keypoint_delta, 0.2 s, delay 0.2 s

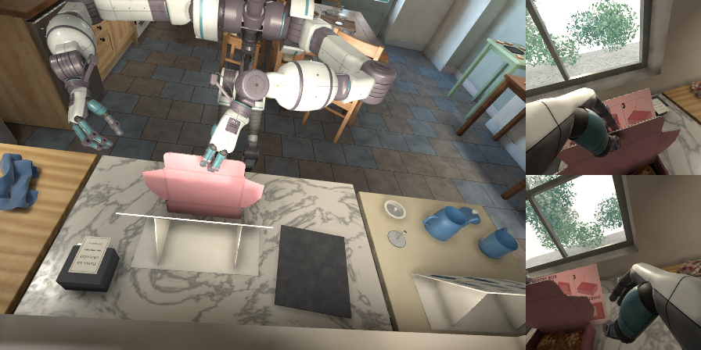R -384 646 657, 72 67 -18, -25 0 -97, 40, tips 21 27 153, 30 88 155, 6 88 154. L -66 596 558, -38 93 0, 0 0 100, 6, tips 22 -45 154, 30 -72 155, 6 -71 155. Base. Camera 917, 13 75 65, 99 -17 0

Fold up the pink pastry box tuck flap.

R500500500499500496501500504t500500500i500500500m500500500 L500500500500500494500500506t500493498i500506498m500505498 B500500500
